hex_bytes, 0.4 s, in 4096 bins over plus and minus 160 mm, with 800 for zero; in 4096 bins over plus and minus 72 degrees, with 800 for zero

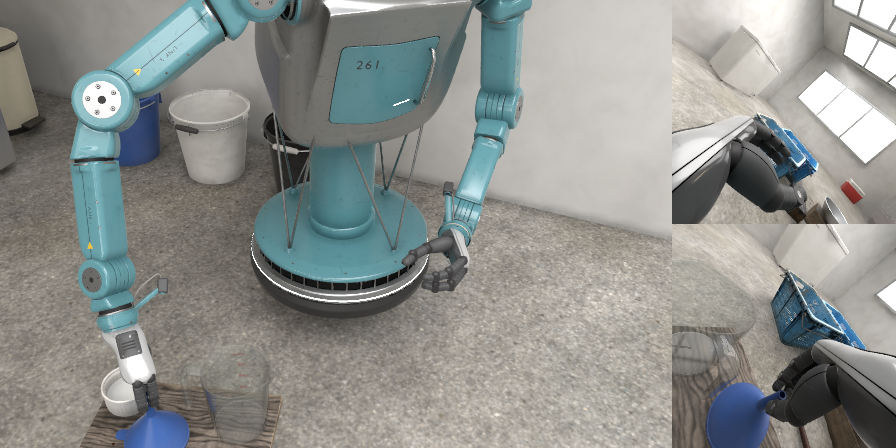R -304 864 681, 0 100 0, 42 0 -91, 11, tips 15 30 125, 21 58 125, 4 54 126. L 163 715 852, -85 0 -52, -52 0 85, 43, tips 15 -18 124, 21 -76 125, 4 -76 125. Camera 1201, 1 59 81, 100 -2 0

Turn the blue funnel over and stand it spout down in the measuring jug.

8008017BE800800800FFF80C8CA7C47F47777DD7FE7E47E68008008008008008008BE800800800800800800800800800
